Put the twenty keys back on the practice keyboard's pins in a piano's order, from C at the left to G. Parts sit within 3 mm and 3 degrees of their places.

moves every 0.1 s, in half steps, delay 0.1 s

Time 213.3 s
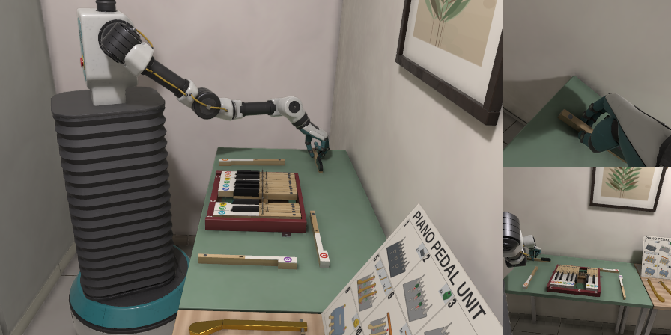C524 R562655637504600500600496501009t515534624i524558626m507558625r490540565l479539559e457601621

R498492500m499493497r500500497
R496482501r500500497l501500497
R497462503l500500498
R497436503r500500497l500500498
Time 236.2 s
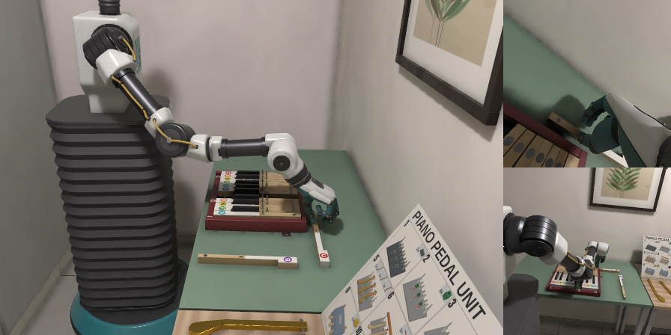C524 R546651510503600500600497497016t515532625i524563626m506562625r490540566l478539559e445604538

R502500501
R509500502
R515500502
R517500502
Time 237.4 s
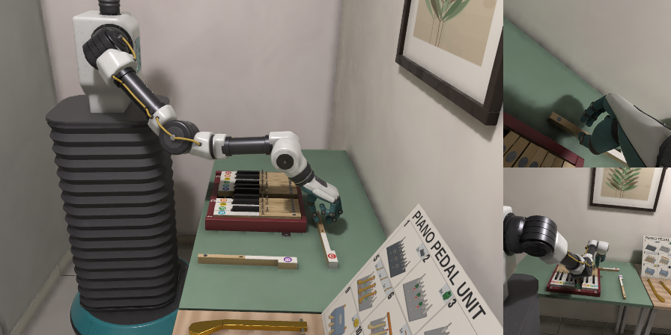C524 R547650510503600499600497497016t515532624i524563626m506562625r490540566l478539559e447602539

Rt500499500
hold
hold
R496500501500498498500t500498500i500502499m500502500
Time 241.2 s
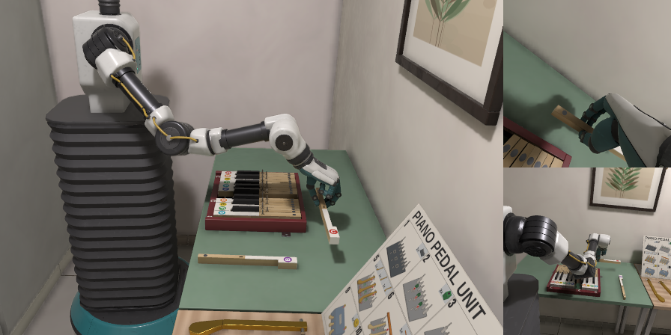C524 R546636510504600500600496495008t515534624i524557625m506558625r490542556l478542551e446602536

R448480548502572500500
R443488553502584500500
R440496556502590500500
R438498559501592498500
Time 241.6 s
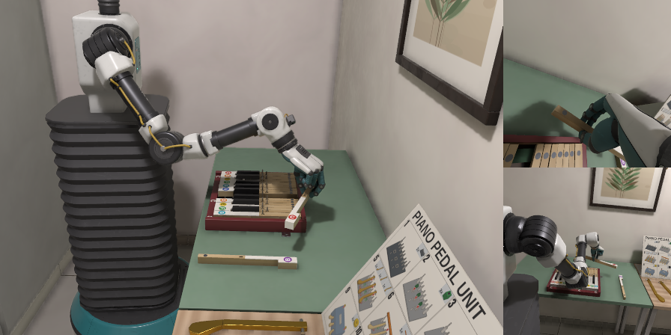C524 R536633519505600499586495450008t515534624i524557625m506558625r490542556l478542551e439612543

R438498557500592498500
R438498557500590500500
R438496557500590500500
R442500556500586500500
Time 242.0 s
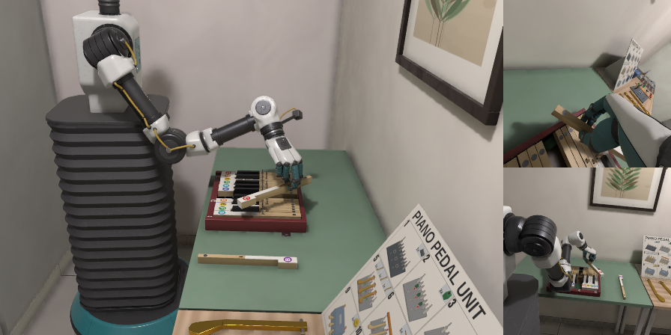C524 R525633529506600497542495410008t515534624i524557625m506558625r490542556l478542551e438618561

R452510547500574500500
R464522536500556500500
R477528522500534502500
R486524512500516502500
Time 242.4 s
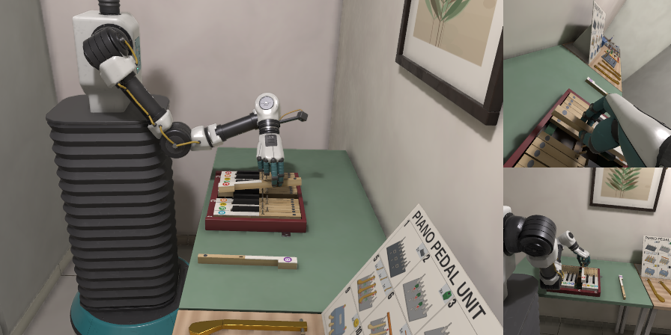C524 R516636537505600495498495400008t515534624i524557625m506558625r490542556l478542551e439617573

R495514505
R497504503
hold
hold
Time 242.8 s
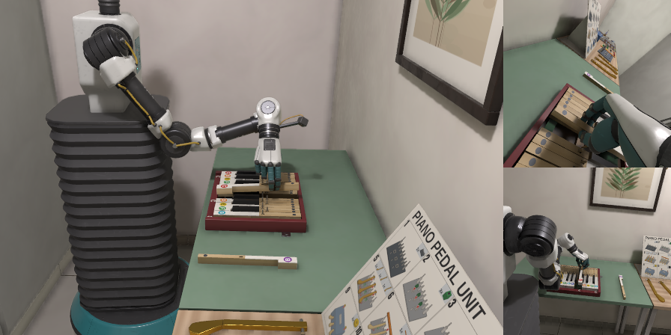C524 R515639538504600495494495400008t515534624i524557625m506558625r490542556l478542551e439617574

hold
R499502502499500502500
R500508502
R500512502499498502500
R499510502
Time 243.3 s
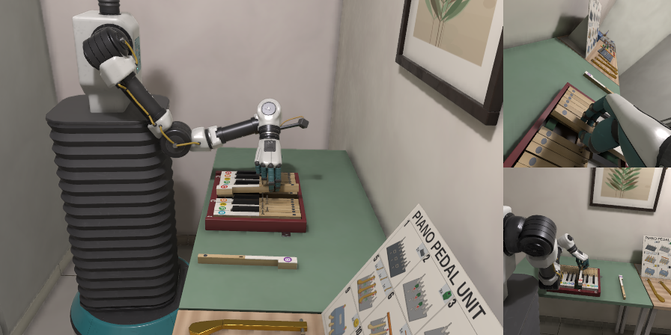C524 R516640538503600494494494400008t515534624i524557625m506558625r490542556l478542551e439617574

R497508503500500498500
R497506503499500496500
R496506501500500494500
R496506501500500492500
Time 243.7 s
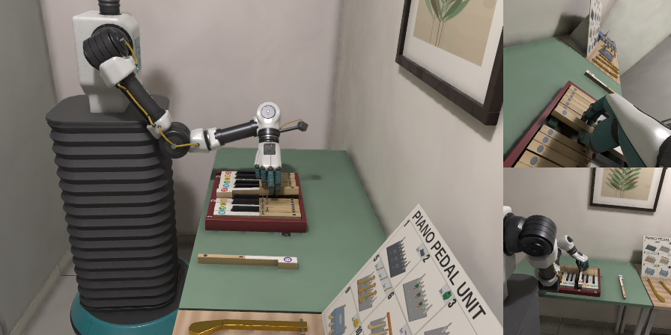C524 R515643538504600494495494400008t515534624i524557625m506558625r490542556l478542551e438618574

hold
R497500503499500496500
R497500503499500496500
R497504503499498496500
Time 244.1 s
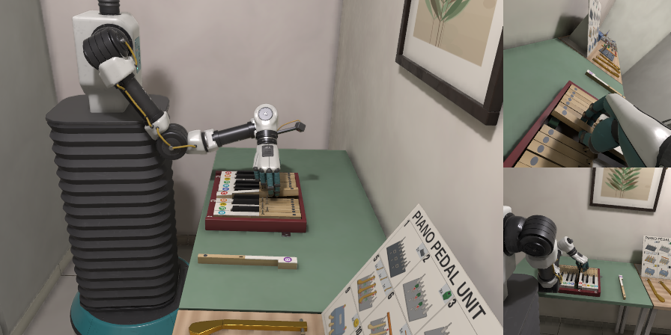C524 R515644538507600494495494400008t515534624i524558625m506558625r490542556l478542551e436619574

R497502503499498496500
hold
hold
R498496500
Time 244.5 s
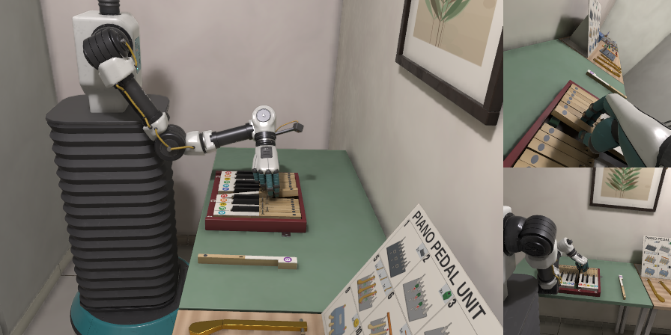C524 R515645538510599493495494400008t515534624i524558625m506558625r490542556l478542551e435620575

hold
Rm500493496r500501500
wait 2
Rt500507498i499496499m499497499
Rt499500500i500501500m500500501r500499500
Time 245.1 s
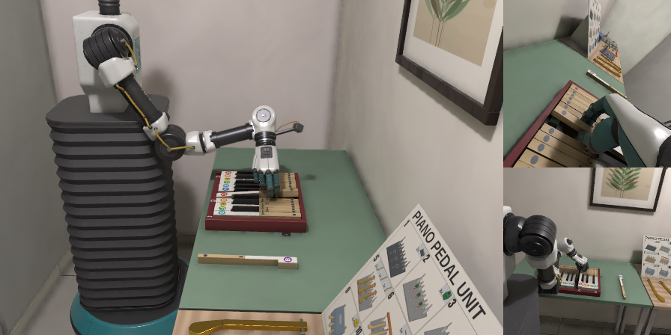C524 R515645538509599493495494400008t515534624i524557625m507558625r490543556l478542551e434620574

Rt500498500i500502500m500502500
Rt500497500i500503500m500503500
hold
Rt500499500i500503500m500502500r500500501l500499501
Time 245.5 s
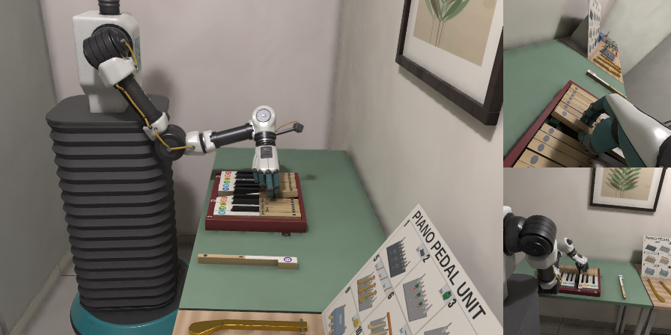C524 R515645538509599493495494400013t515532624i524560626m507560625r490542556l478542551e434620574

Rr500498503
Rm500501500r500499506l501498505
R499488502l501499503
R499476502r500500503l501499506
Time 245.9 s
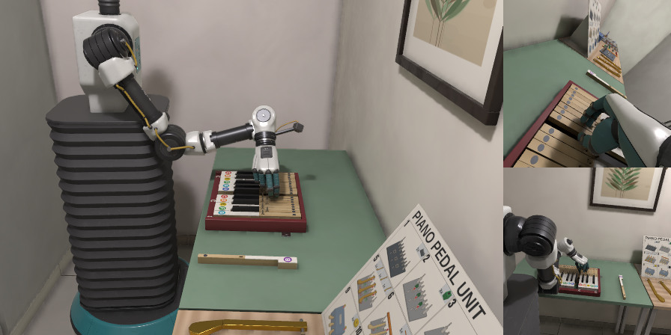C524 R515645538509599493495494400016t515531624i524562626m507562625r490540559l478540553e435620574

R495460497t500499500i500502500m500502500r500500502
R491452488r500500502l500499504
R481456464500500502500i500501500r500500502l500500502
R467472434r500500502
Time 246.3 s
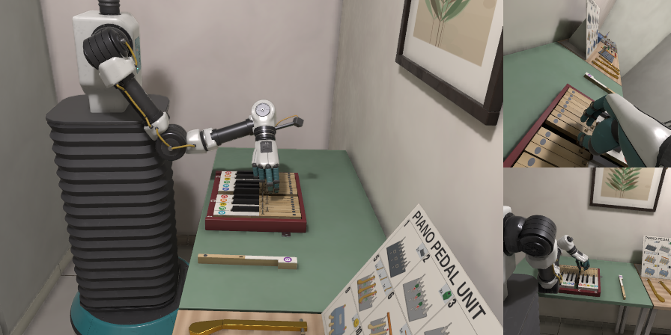C524 R515639537510599493496494400019t515530624i524564626m507564625r490540563l479539559e436620574

R453488404501500504500r500500502
R445496386501500506500
R441496379501500506500
R438496377501500506500
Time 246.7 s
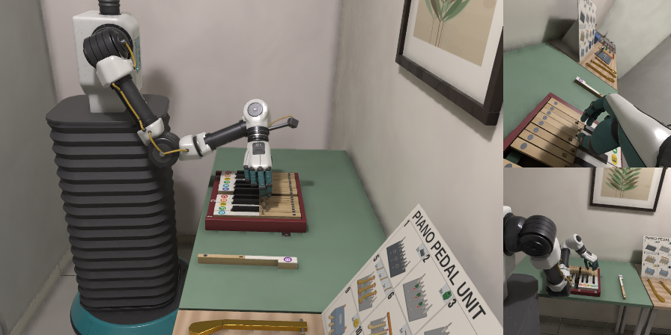C524 R507636521507600494496495400019t515530624i524564626m507564625r490540566l478539560e431621558

R438496377501500504500
R440496377501500506500
R441500379
R441506379501500506500
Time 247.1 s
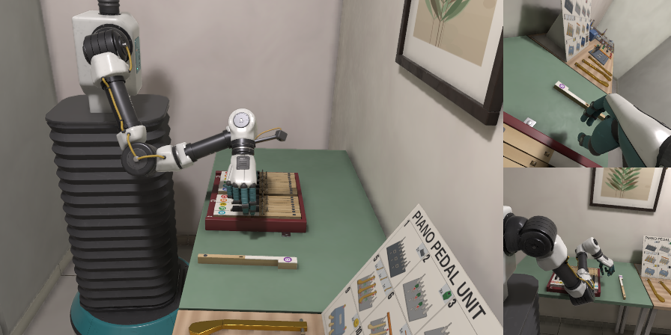C524 R496637497504600496496496400019t515530624i524564626m507564625r490540566l478539560e419617532

R447522394t501502500i500498500m500499500
R457542412501500504500t501507499i500496499m500497499r500500498l501500498
R471550441t501502500i500498500m500499500r500499500l501500500
R484540471t500499500i500501500r500500501
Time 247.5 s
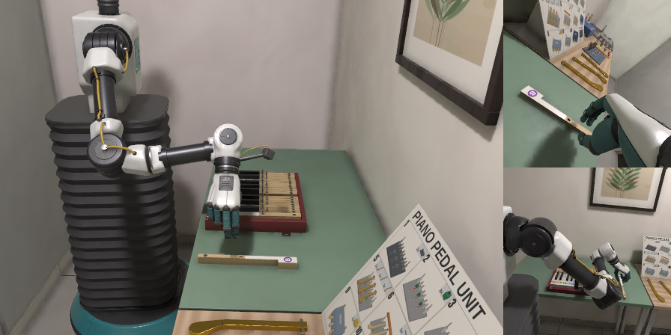C524 R485641476501600497496497400015t515532624i524562625m507563625r490540565l479539559e405604511

R494522493l500500501
Ri500501500
R500500502
hold
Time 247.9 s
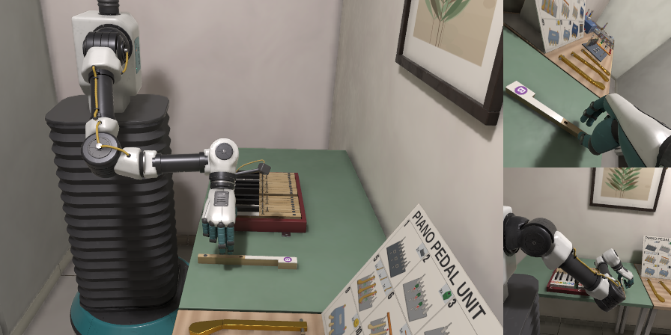C524 R483647472500600497496497400016t515532624i524563625m507563625r490540566l479539560e403604510

hold
hold
R500504502499500502500t500498500i500501500m500501500
R500514502
R500524502
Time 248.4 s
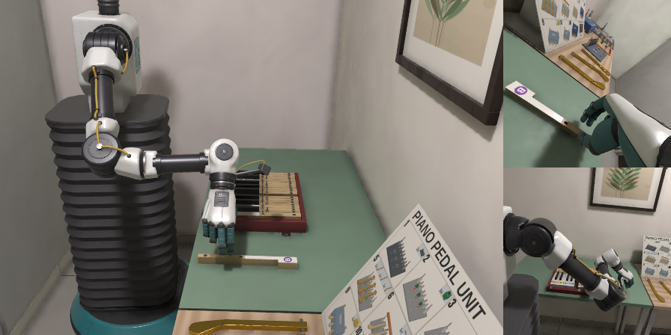C524 R484648471500600496496496400017t515531624i524563625m507563625r490540566l479539560e404605511

R500528500
R500526500
R500524500
R499514502
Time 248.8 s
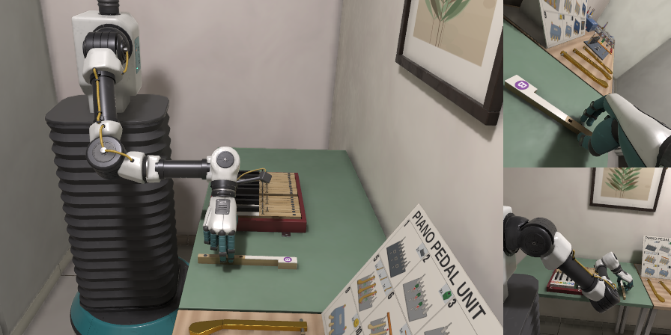C524 R484652471499600496496496400019t515529624i524564625m507564625r490540566l479539560e405608514

R499506502
hold
hold
hold
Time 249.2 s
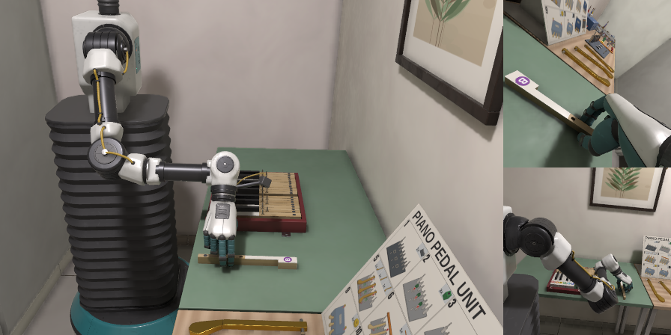C524 R484656471499600496496496400019t515529624i524564625m507564625r490540566l479539560e405609516

Rt500504500i500495500m500495500
hold
Ri500495500m500495500
Rt500503500i500495500m500495500
Rt500503500i500495500m500495500
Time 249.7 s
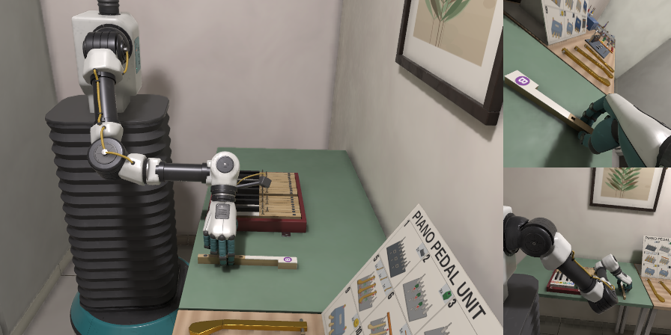C524 R484656471499600496496496400011t515533624i524559626m507559625r490540566l479539560e405609516

Rt500499500i500499500m500499500
Rt501506498i499498498m499498498r500500499l500500499
Rt501512496i499496498m499496497r500500497l500500497
Rt501515495i499494498m499494497l501500497
